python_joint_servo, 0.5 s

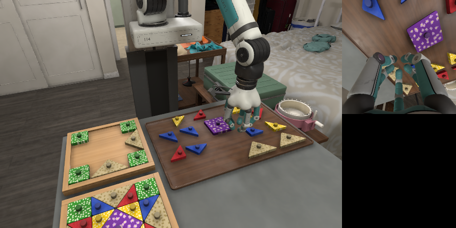R joints -17 50 88 0 42 -83, 628 172 85, -1 -1 -100, -18 98 0, 25, tips 0 -21 147, 20 -7 147, 12 17 147, -12 17 147, -19 -6 147. Torso joints 712. Base. Camera 1124 -172 537, -80 18 -58, 25 97 -4
arm.servo_j([-0.294, 0.877, 1.537, -0.004, 0.734, -1.453])
arm.gripper.move(0.025)
arm.move_thumb(0.000, -0.021, 0.147)
arm.move_index(0.020, -0.007, 0.147)
arm.move_middle(0.012, 0.017, 0.147)
arm.move_ring(-0.012, 0.017, 0.147)
arm.move_little(-0.019, -0.006, 0.147)
torso.move(0.712)
base.move(0.000, 0.000, 0.000)

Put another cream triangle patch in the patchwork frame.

arm.servo_j([-0.482, 1.098, 1.102, 0.001, 0.941, -1.685])
arm.gripper.move(0.026)
arm.move_middle(0.012, 0.016, 0.147)
arm.move_ring(-0.013, 0.017, 0.147)
arm.move_little(-0.020, -0.006, 0.147)
